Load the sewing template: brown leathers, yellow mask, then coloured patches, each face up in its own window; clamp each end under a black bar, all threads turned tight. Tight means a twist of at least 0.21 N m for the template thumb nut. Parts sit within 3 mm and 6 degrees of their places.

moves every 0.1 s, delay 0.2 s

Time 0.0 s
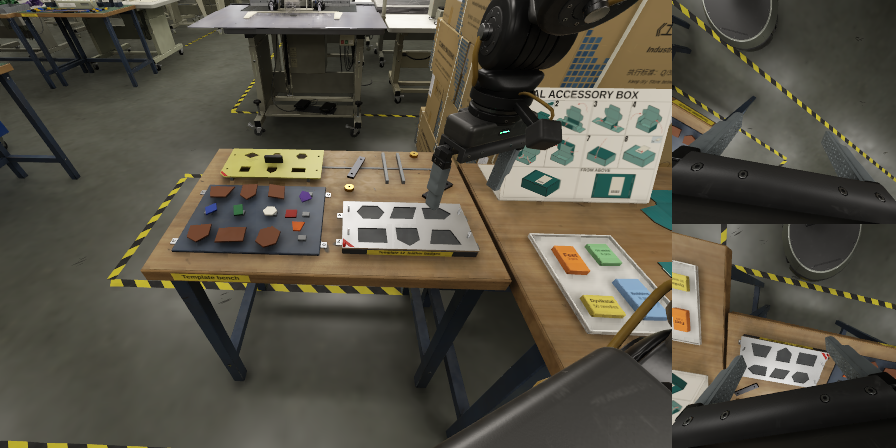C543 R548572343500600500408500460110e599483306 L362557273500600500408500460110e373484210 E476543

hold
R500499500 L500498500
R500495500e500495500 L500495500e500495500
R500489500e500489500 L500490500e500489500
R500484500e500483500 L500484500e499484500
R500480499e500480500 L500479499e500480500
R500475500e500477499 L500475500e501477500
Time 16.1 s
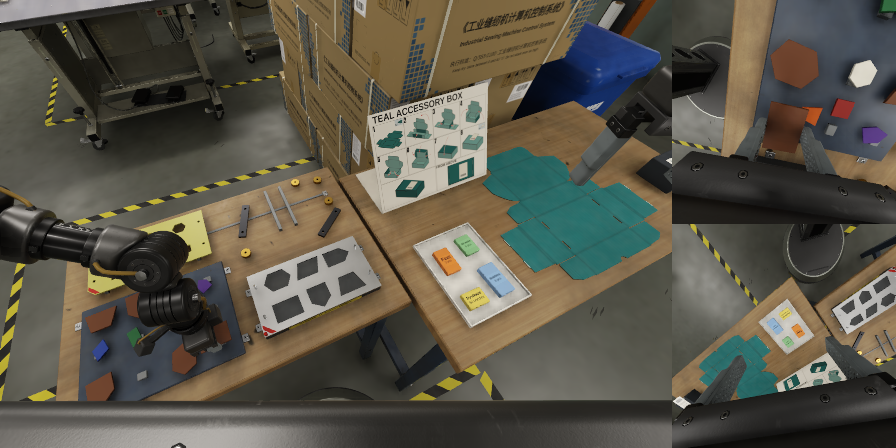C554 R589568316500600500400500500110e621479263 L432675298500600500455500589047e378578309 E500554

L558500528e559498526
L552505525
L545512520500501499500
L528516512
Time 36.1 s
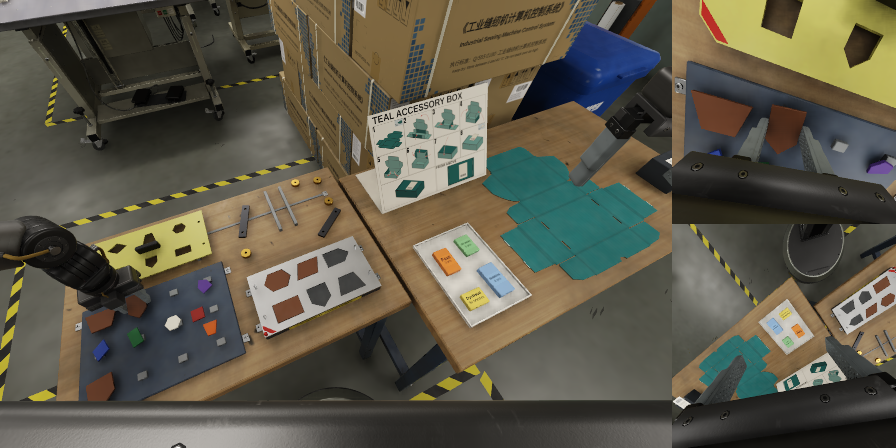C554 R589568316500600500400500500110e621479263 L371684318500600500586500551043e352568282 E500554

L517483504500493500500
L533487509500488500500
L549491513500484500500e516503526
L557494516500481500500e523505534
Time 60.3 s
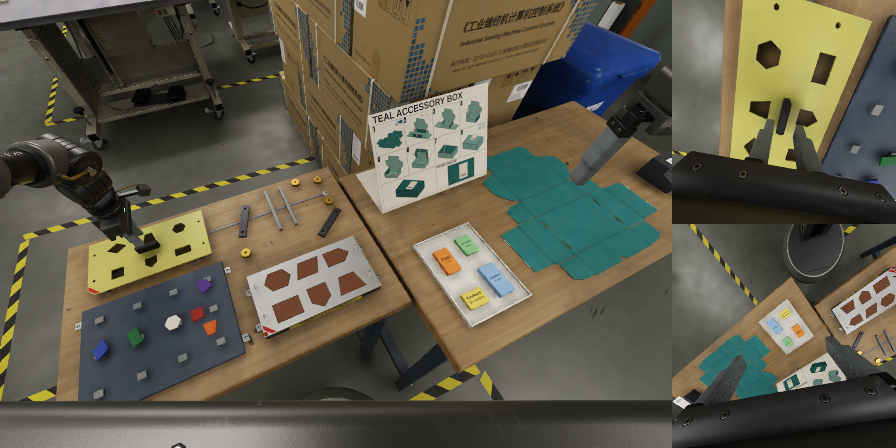C554 R589568316500600500400500500110e621479263 L365671359500600499542499409027e373564309 E500554

hold
hold
hold
L500504499
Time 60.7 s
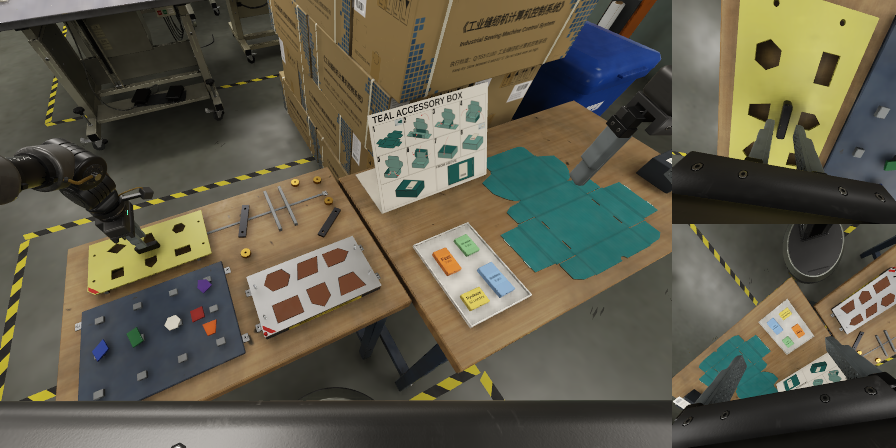C554 R589568316500600500400500500110e621479263 L365673359500600500542500409027e374566309 E500554

L500509499
L500516500
L500518501
L501517500
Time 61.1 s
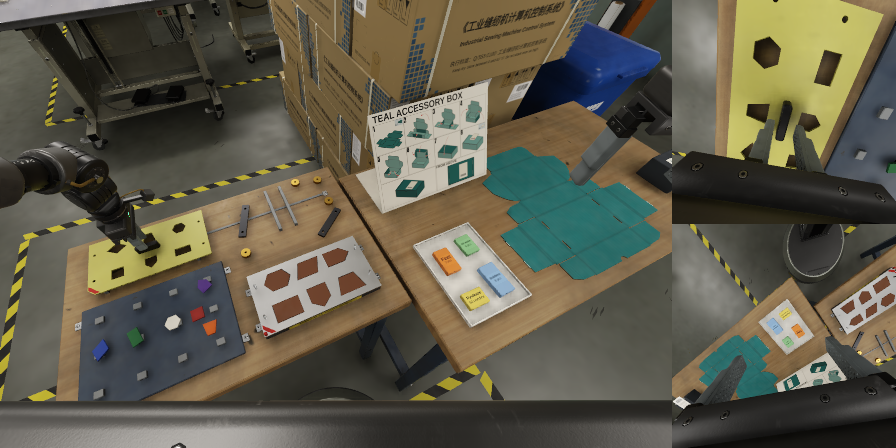C554 R589568316500600500400500500110e621479263 L365676359500600500542500409027e374567309 E500554

L500512500
L500506499
hold
hold
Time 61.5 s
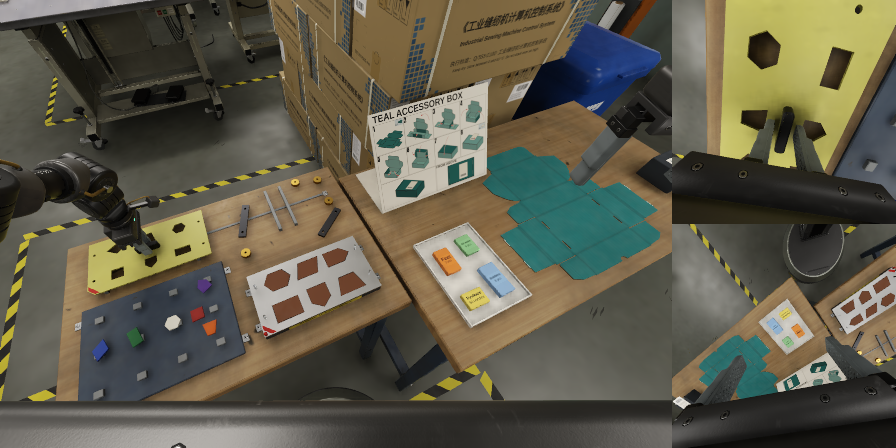C554 R589568316500600500400500500110e621479263 L365682359500600500542500409027e378573310 E500554

L500500500501500500480
hold
hold
hold
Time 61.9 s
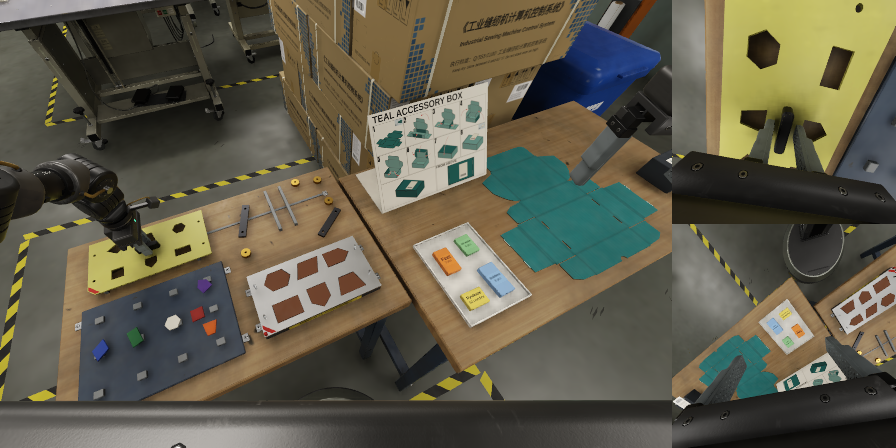C554 R589568316500600500400500500110e621479263 L365682359500600500542500409027e377573310 E500554

hold
hold
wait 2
L500492500
L503485499
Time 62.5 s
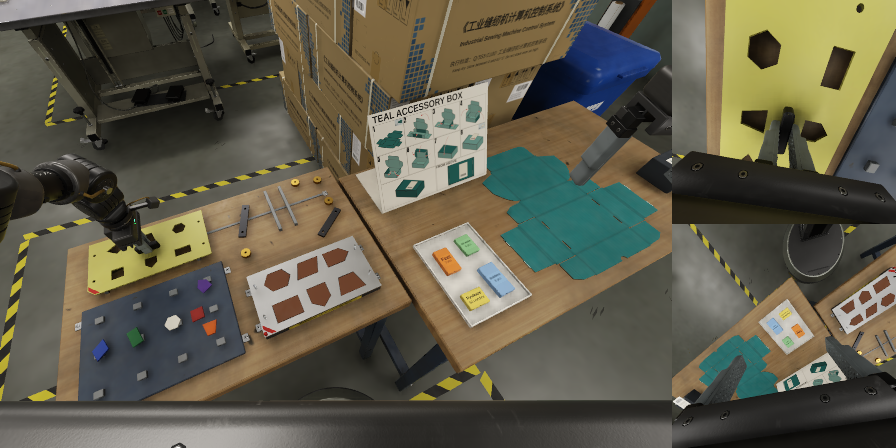C554 R589568316500600500400500500110e621479263 L365682359500600500542500409013e377573310 E500554

L518481497
L536482492
L551485490
L558488488
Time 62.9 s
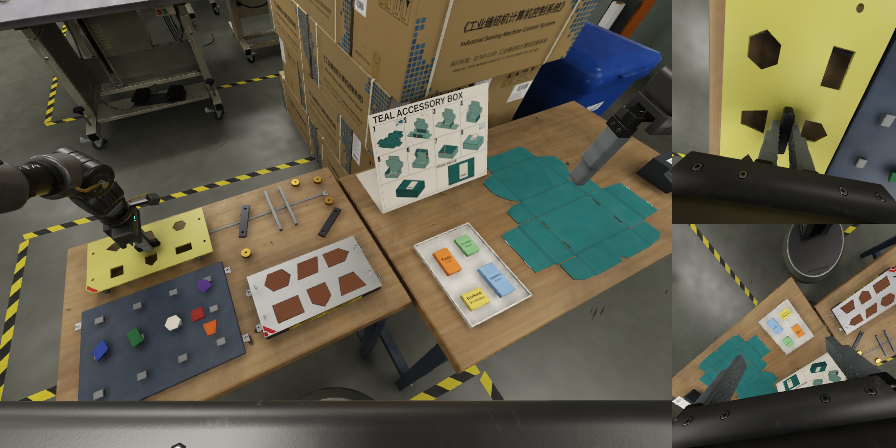C554 R589568316500600500400500500110e621479262 L369677358500600501542501409013e375569309 E500554

L562491486
L563491487
L562492487
L561493486
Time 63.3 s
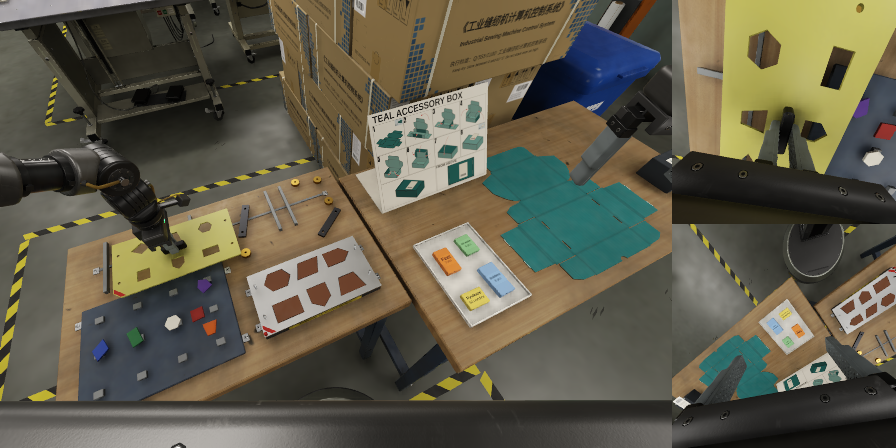C554 R589568316500600500400500500110e621479263 L392673353499600501542501409013e373564309 E500554

L561495486
L563496486
L563497487
L562498487
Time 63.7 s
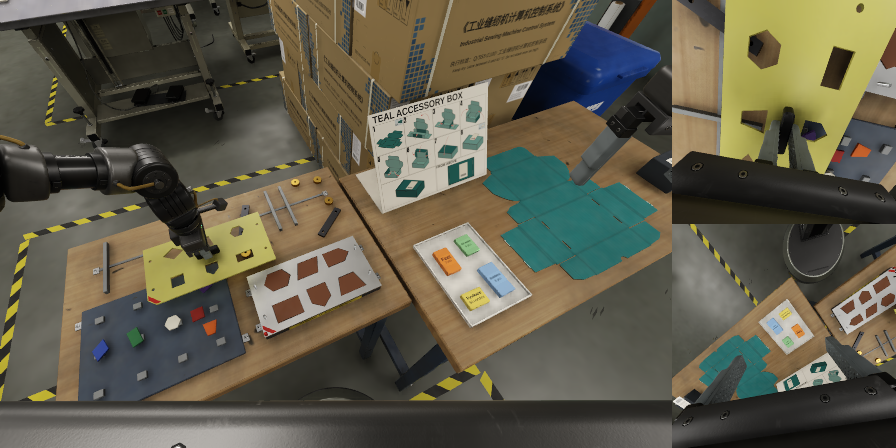C554 R589568316500600500400500500110e621479263 L417671348499600501542501409013e380564314 E500554

L562498486
L562498486499501499500
L562497486e545505517
L562497487e549504516
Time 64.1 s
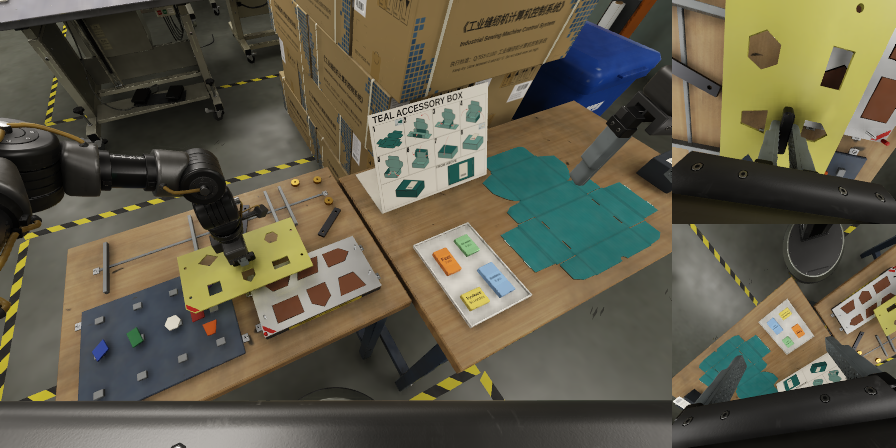C554 R589568316500600500400500500110e621479263 L442670342500600500542501409013e393567321 E500554

L562497487e551505513
L561497487e552507510
L556498488e550505507
L548500489
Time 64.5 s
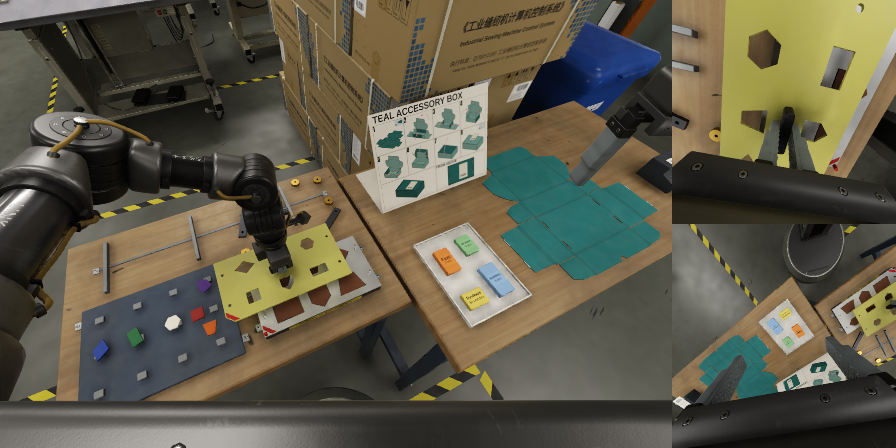C554 R589568316500600500400500500110e621479263 L467670337500600500542500409013e412570327 E500554

L531505493
L514509496
L502508499
hold
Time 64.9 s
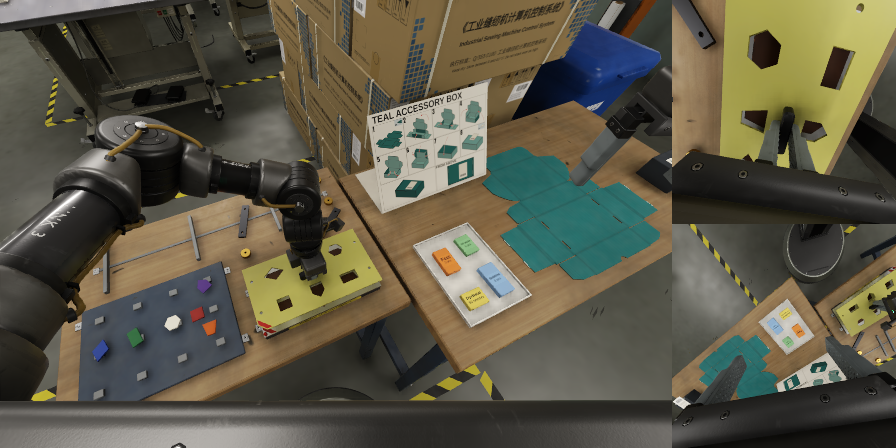C554 R589568316500600500400500500110e620479263 L483672334500600500541500409013e429573329 E500554

hold
hold
hold
hold
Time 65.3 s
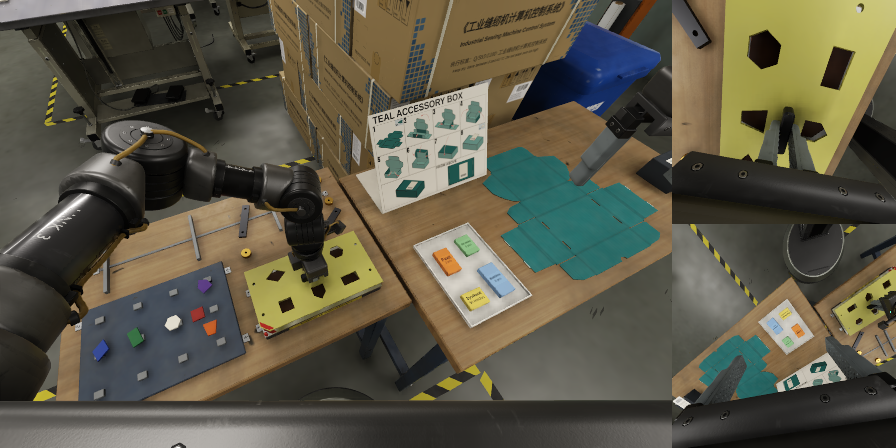C554 R589568316500600500400500500110e621479263 L484673333500600500541500409013e431574329 E500554

hold
L499501500
L499503500
L500505500
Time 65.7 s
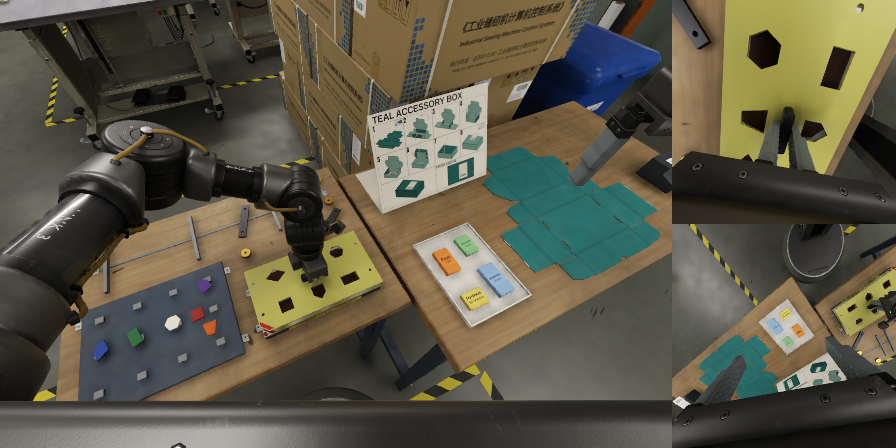C554 R589568316500600500400500500110e621479263 L483673333500600500541500409013e430574329 E500554

L500505500
L500505499
L500505499
L500505500
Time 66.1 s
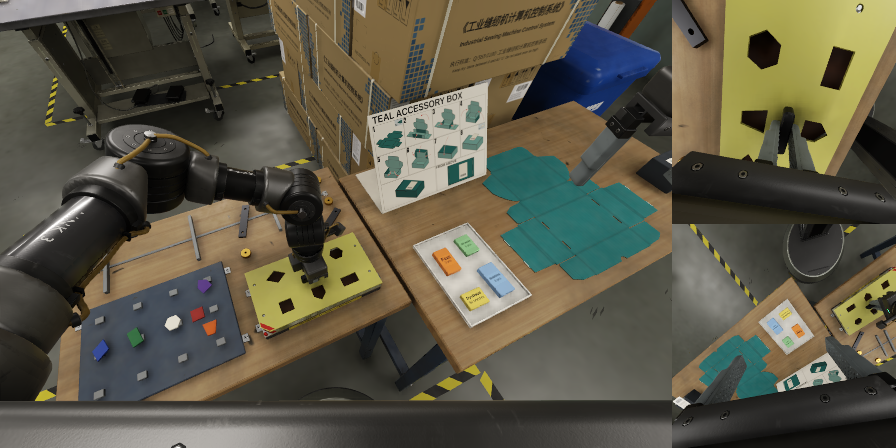C554 R589568316500600500400500500110e621479263 L483676334500600500541500409013e431576328 E500554

L500505500500499500500
L500504499
L500505499500500500510
L500504500
